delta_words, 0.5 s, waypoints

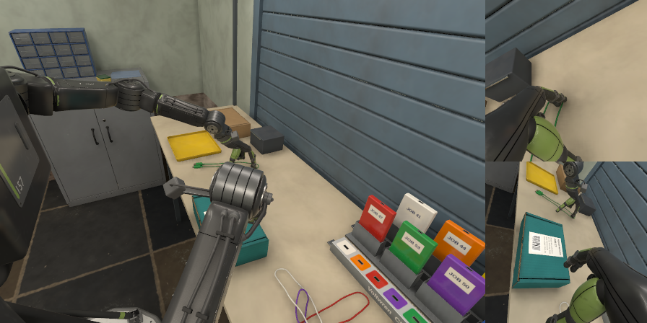R -1 414 371, 0 100 -1, 15 1 99, 83, tips 15 -2 125, 23 95 125, 6 96 125, -10 40 66, -21 39 59. L 7 570 824, 1 98 -18, -83 -10 -55, 96, tips 15 12 123, 24 -106 124, 6 -106 125, -10 -40 66, -22 -39 59. Base. Camera 592, 1 55 84, 100 -2 0

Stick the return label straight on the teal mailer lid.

R right 0 close 1t500500500i500500500m500500500r500500499l500500500 L left 17 down 1 near 68 tipnear 1 cw 5t500499500i500500500m500500501r500500499l500500500 B500500500
